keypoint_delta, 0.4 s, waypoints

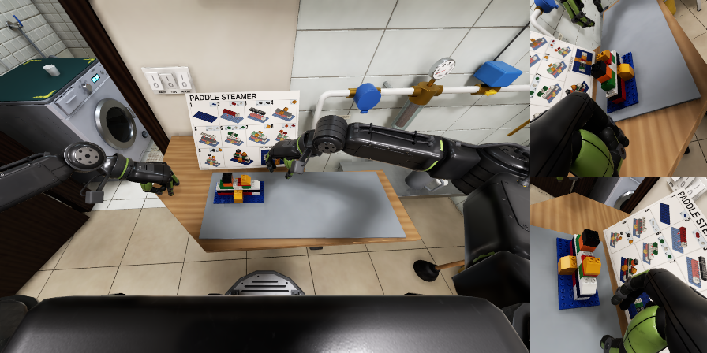R 49 454 350, 0 100 0, -81 0 59, 41, tips 15 18 124, 23 74 125, 6 75 125, -10 40 66, -21 39 59. L -308 494 294, -1 100 1, -94 0 -34, 0, tips 22 -44 80, 18 -48 125, 6 -44 75, -10 -40 66, -22 -39 59. Base. Head 0 54. Camera 608, 0 81 59, 100 0 0

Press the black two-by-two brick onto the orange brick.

R573510498505500524494500476t500500500i500500500m500501500r500500499l500500500 L500500500t501500500i500499500m501501501r500500500l501501500 B500500500
